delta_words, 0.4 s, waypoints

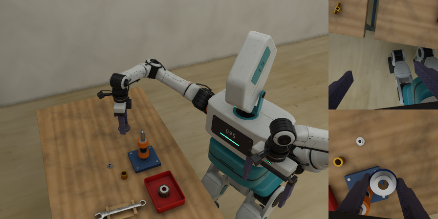R -190 955 1054, 0 100 0, 4 0 100, 55. L 327 829 611, 0 100 0, -65 0 76, 128. Base. Camera 1129, 0 63 78, 100 0 0

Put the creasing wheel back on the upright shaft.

R right 56 up 69 near 32 tipaway 0 close 10 L right 0 tipaway 0 B500500500
